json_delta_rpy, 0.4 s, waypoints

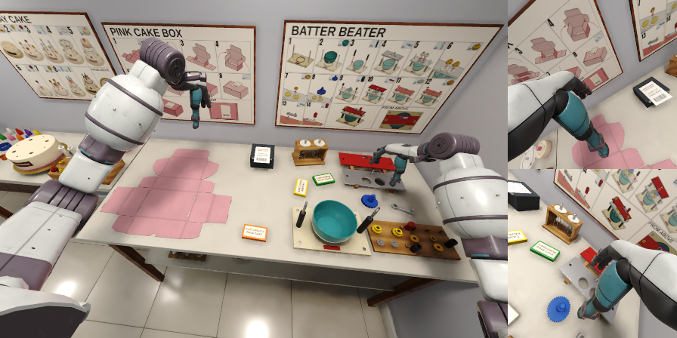R 716 -458 151, 0 2 -100, 96 28 0, 103, tips 21 -4 153, 34 120 155, 9 119 155. L 743 286 348, 0 0 -100, -100 0 0, 119, tips 21 13 152, 30 -130 154, 6 -130 154. Base. Camera 106 9 749, 68 8 -73, 12 -99 0

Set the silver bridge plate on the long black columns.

{"right": {"position": {"x": 60.7, "y": -27.0, "z": -45.7}, "rotation": {"roll": -0.8, "pitch": -0.5, "yaw": -17.0}, "thumb": {"thumb_x": 0.1, "thumb_y": 0.1, "thumb_z": 0.0}, "index": {"index_x": 0.0, "index_y": 0.2, "index_z": 0.0}, "middle": {"middle_x": 0.0, "middle_y": 0.7, "middle_z": 0.0}}, "left": {"position": {"x": 0.0, "y": 0.3, "z": -0.3}, "rotation": {"roll": -0.1, "pitch": 0.0, "yaw": 0.0}}, "base": {"forward": 0.0, "left": 0.1, "turn_left": 0.0}}
